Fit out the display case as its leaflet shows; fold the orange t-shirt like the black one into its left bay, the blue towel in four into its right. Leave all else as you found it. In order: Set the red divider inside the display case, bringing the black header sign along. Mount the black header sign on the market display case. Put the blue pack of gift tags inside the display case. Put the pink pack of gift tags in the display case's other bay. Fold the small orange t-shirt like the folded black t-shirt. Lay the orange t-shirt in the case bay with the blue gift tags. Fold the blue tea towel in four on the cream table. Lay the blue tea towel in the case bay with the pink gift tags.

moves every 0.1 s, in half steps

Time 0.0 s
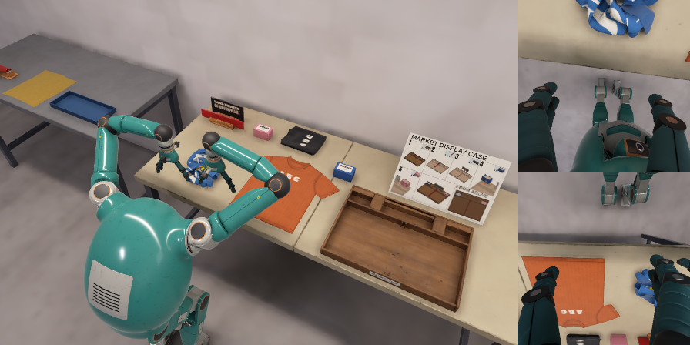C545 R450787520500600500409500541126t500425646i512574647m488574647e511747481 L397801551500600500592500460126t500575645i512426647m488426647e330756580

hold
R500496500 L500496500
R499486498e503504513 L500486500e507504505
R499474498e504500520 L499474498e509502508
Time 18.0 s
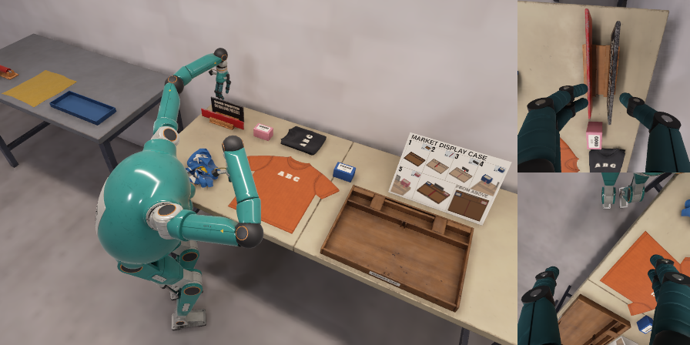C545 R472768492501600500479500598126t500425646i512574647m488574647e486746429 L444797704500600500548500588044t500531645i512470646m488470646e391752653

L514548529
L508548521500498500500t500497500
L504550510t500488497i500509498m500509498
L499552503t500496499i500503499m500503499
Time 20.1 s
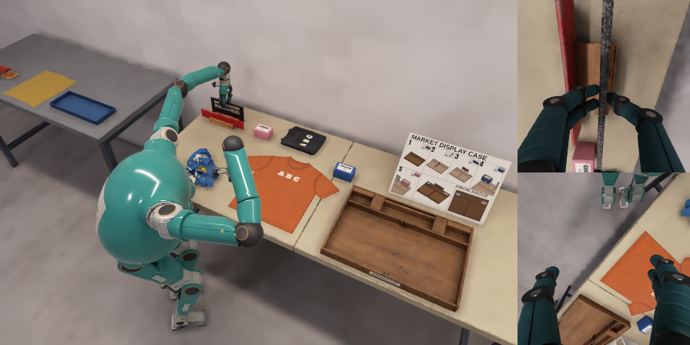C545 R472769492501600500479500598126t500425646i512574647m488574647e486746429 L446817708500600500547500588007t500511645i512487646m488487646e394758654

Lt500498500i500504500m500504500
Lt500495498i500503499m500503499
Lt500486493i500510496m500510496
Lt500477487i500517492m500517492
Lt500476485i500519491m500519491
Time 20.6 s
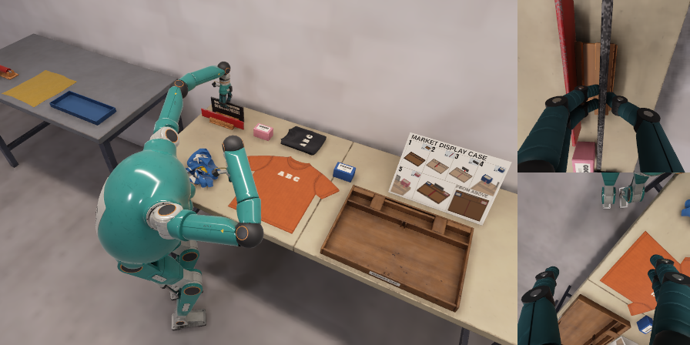C545 R472769492501600500479500598126t500425646i512574647m488574647e486746429 L446818708500600500547500588003t500508645i512489646m488489646e394758654

Lt500476486i500520491m500520491
hold
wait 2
L500482500
L500466500
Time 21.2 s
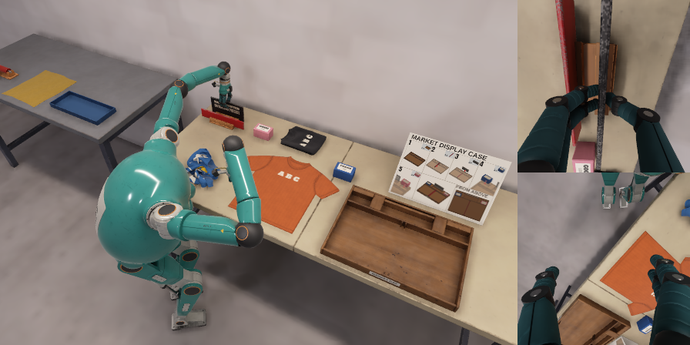C545 R472769492501600500479500598126t500425646i512574647m488574647e486746429 L446816708500600500547500588002t500508645i512489646m488489646e394758654

L500458500
L500458500
L502458499
L502460499
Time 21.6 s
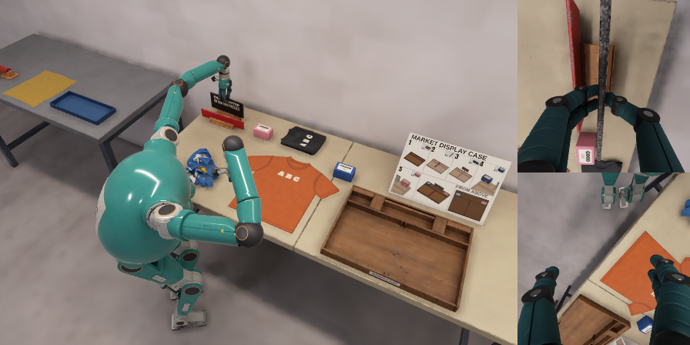C545 R472769492501600500479500598126t500425646i512574647m488574647e486746429 L446807708500600500547500588002t500508645i512489646m488489646e395756654

L499462498
L498462497
L497460495
L497462495
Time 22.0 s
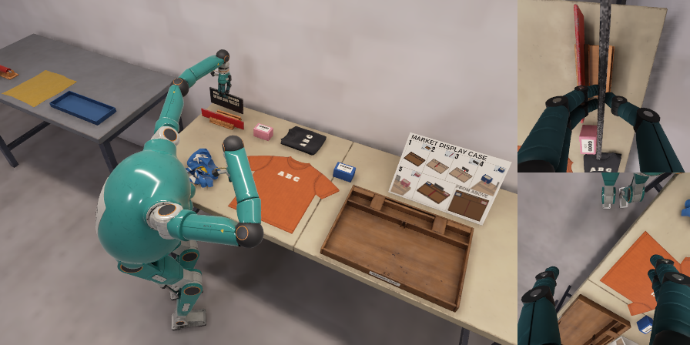C545 R472769492501600500479500598126t500425646i512574647m488574647e486746429 L446800707500600500547500588002t500508645i512489646m488489646e396755653

L499476498
L502492499
hold
hold
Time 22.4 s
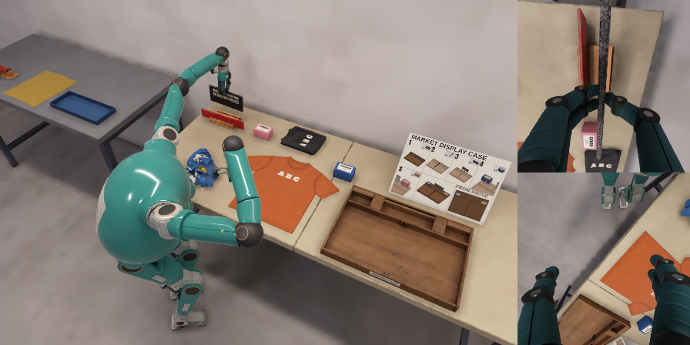C545 R472769492501600500479500598126t500425646i512574647m488574647e486746429 L445796707500600500547500588002t500508645i512489646m488489646e397754653

L494488461502510499500
L488476422502520499500
L485472405500524500500
L489476405497524499500e439460482
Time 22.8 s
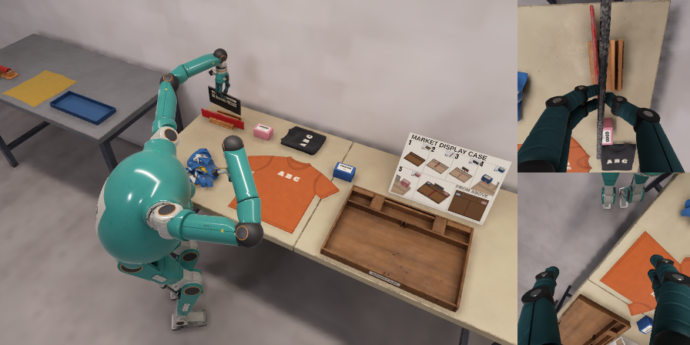C545 R472768492501600500479500598126t500425646i512574647m488574647e486746429 L444792694500600501557499582002t500508645i512489646m488489646e384746651

L496480408497522499500
L501484412497522499500
L504488414497522499500
L509492414498520501500
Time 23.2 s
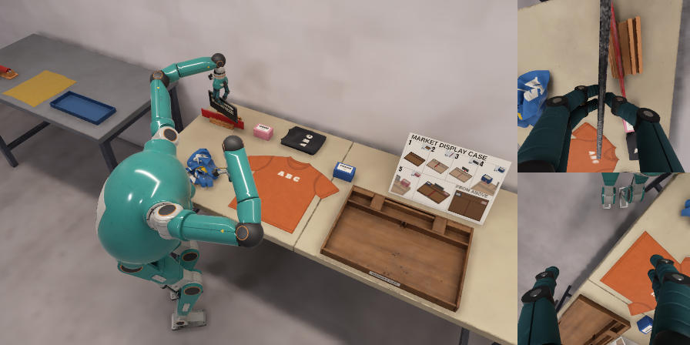C545 R472768492501600500479500598126t500425646i512574647m488574647e486746429 L444789675500600501570499572002t500508645i512489646m488489646e375741647

L513494413498518501500
L516494414499518498500
L520496416499518498500
L522496415498518501500t500478487i500520490m500520490
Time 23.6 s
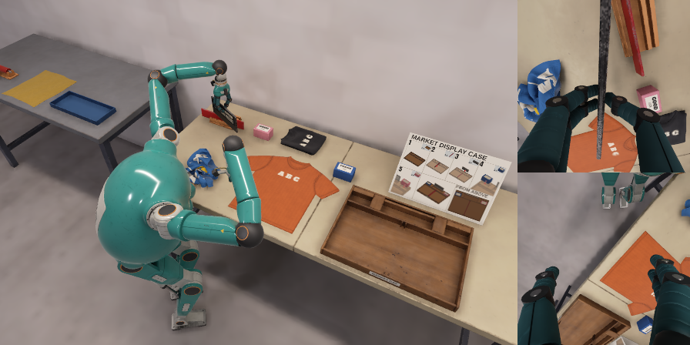C545 R472769492501600500479500598126t500425646i512574647m488574647e486746429 L447788658501600501578499563002t500508645i512489646m488489646e374740647

L526496414498518501500
L530496414497518499500
L533496415499516498500
L537496412500516500500
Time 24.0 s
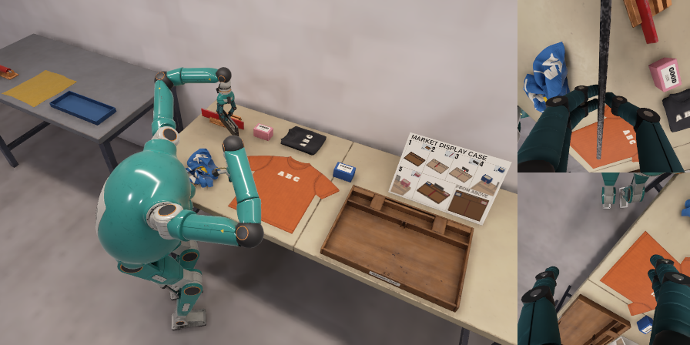C545 R472769492501600500479500598126t500425646i512574647m488574647e486746429 L454787637501600500586499551002t500508645i512489646m488489646e382744650

L542496414498518501500e579538516
L545498414498518501500
L548498415500518500500
L550500416500518500500
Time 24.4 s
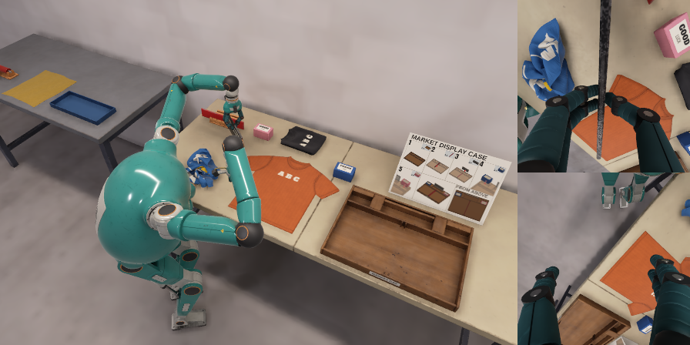C545 R472769492501600500479500598126t500425646i512574647m488574647e486746429 L462787621500600500592500540002t500508645i512489646m488489646e401752652

L555498415499518498500e603520479
L558498416499518498500e595502470
L560498416500518500500e591488461
L560498423500516500500e582482457
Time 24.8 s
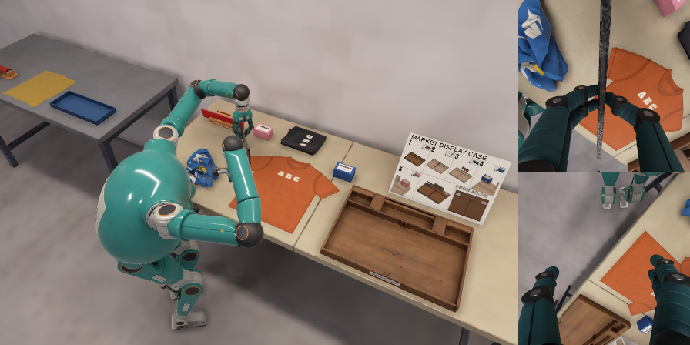C545 R472769492501600500479500598126t500425646i512574647m488574647e486746429 L477787601500600500597500526002t500508645i512489646m488489646e423753646

L539500454500510500500e547486473
L514500484
hold
hold
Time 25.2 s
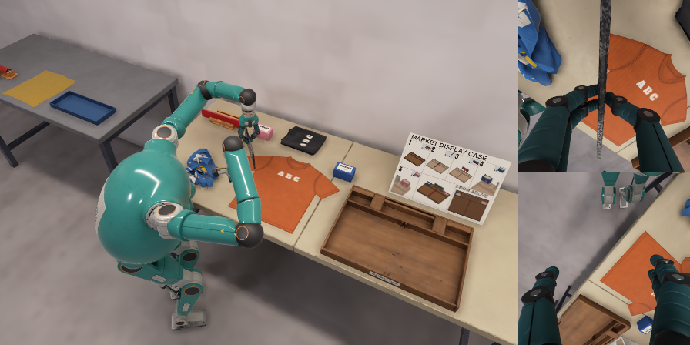C545 R472769492500600500479500598126t500425646i512574647m488574647e486746429 L482787595500600501598500521002t500508645i512489646m488489646e430752642

hold
hold
B499501505
B496504518
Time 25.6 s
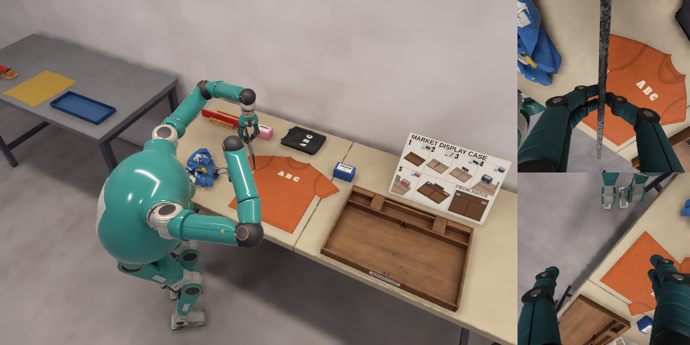C545 R472769493500600500478500598126t500425646i512574647m488574647e487746429 L481787595500600500598500522002t500508645i512489646m488489646e429752643

B493507531
B492508535
B494506525
B498502510
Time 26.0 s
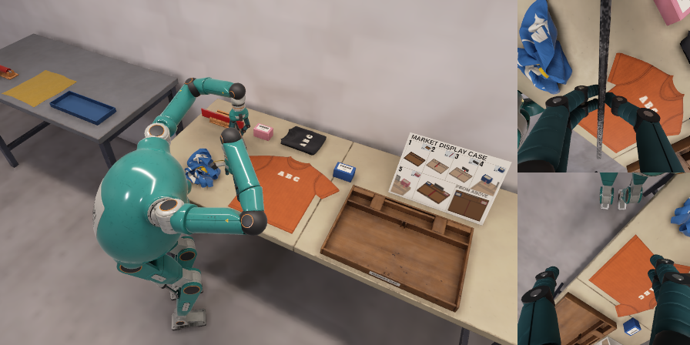C545 R469768503501600500470500595126t500425646i512574647m488574647e490746441 L469787607500600500595499530002t500508645i512489646m488489646e413752648

B500500502
B500500501
B499501504
Lt500478488i500521489m500521489 B499501506
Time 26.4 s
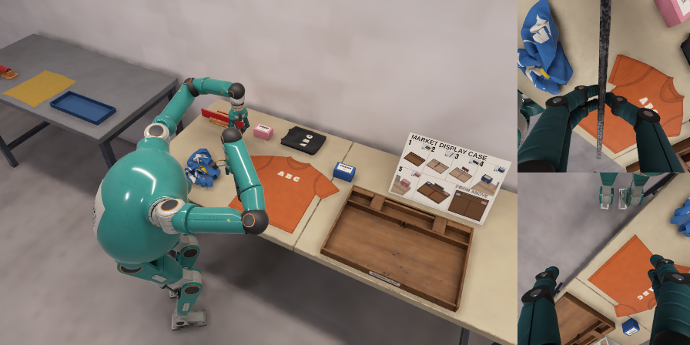C545 R470769503500600500469500595126t500425646i512574647m488574647e490746442 L470787606500600500595500531002t500508645i512489646m488489646e412752649

B498502507
B498502508
B498502510
B498503512
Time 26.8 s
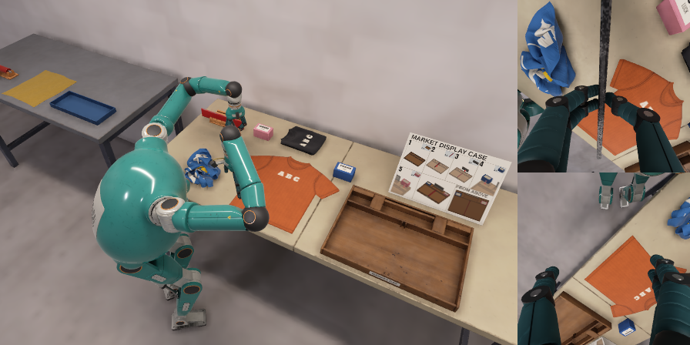C545 R469769506500600500467500594126t500425646i512574647m488574647e491746445 L466787609500600500594500533002t500508645i512489646m488489646e408752650

B497503513
B497503513
B497503514
B497503515
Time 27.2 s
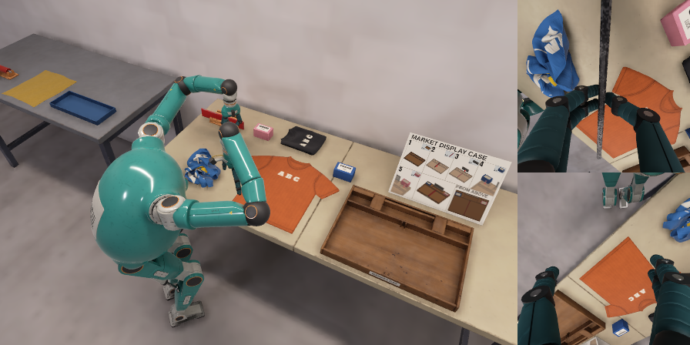C545 R468769511500600500463500593126t500425646i512574647m488574647e492746451 L460787614500600500593500537002t500508645i512489646m488489646e401752652

B496504516
B496504517
B496504517
B496504517
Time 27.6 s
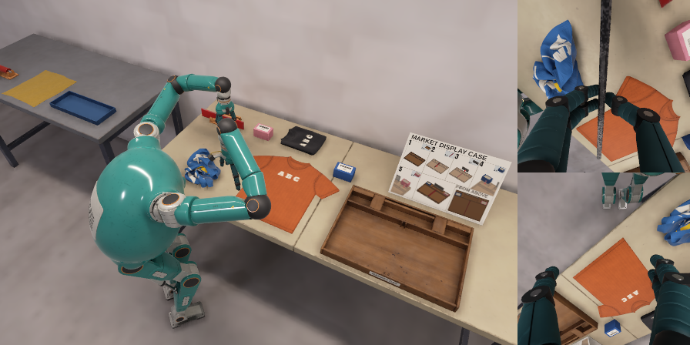C545 R466769517501600500458500591126t500425646i512574647m488574647e493746458 L453787619500600500591500542002t500508645i512489646m488489646e392752654

B496504518
B496504518
L500498500 B497504518
B497504517
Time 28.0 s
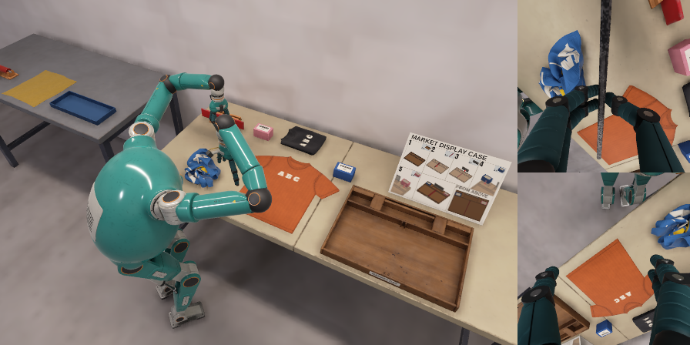C545 R463769523501600500453500588126t500425646i512574647m488574647e494746465 L445787624500600500588500547002t500508645i512489646m488489646e382752656

B496504517
B496504516
B496503516
B497503516
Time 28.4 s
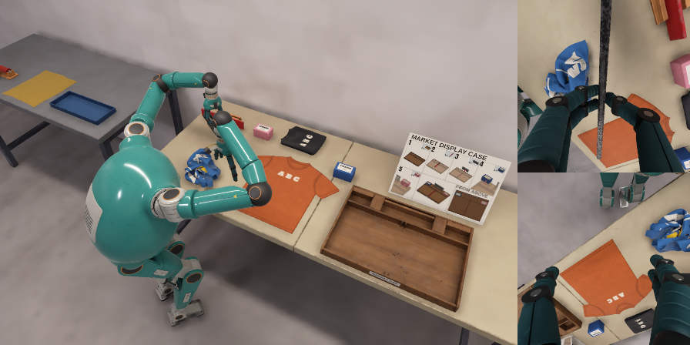C545 R461768528501600500449500586126t500425646i512574647m488574647e494746472 L437787628500600500586500551002t500508645i512489646m488489646e373752657

B497503515
B497503513
B497503512
B498503511
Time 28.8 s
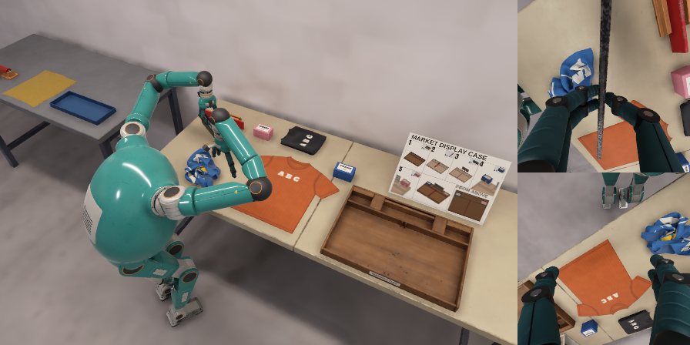C545 R458769532500600500445500584126t500425646i512574647m488574647e494746478 L431787631500600500584500555002t500508645i512489646m488489646e365752657

B498502510
B498502509
B498502507
B499501506
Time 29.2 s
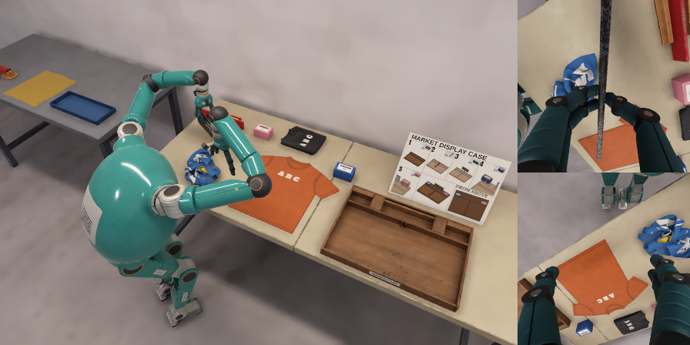C545 R457769535500600500443500582126t500425646i512574647m488574647e494746482 L427787633500600500582500557002t500508645i512489646m488489646e360752657

B499501504
B499501503
hold
hold
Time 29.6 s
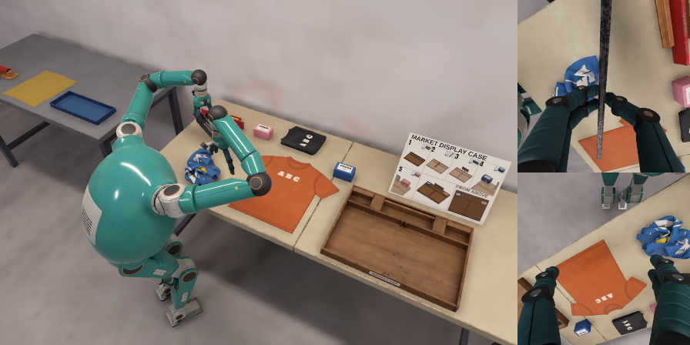C545 R456769536500600500442500582126t500425646i512574647m488574647e494746483 L425787634500600500582500558002t500508645i512489646m488489646e358752657

hold
hold
hold
hold
Lt500479489
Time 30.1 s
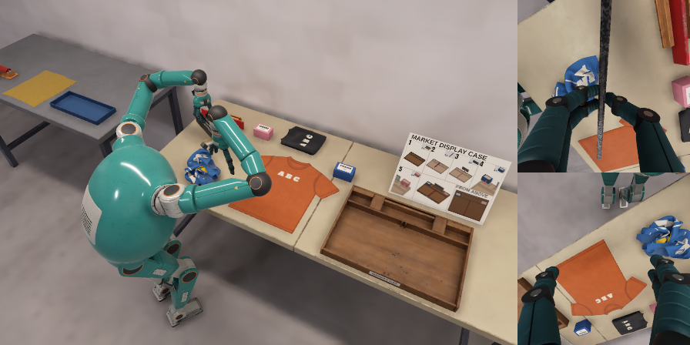C545 R456769536500600500442500582126t500425646i512574647m488574647e494746483 L425787634500600500582500558002t500508645i512489646m488489646e358752657

hold
hold
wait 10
E490500
E467500
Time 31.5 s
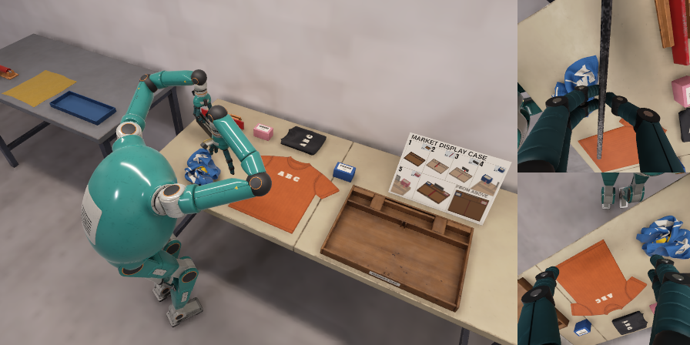C545 R456769536500600500442500582126t500425646i512574647m488574647e494746483 L425787634500600500582500558002t500508645i512489646m488489646e358752657

E436500
E403500
E376500
E356500
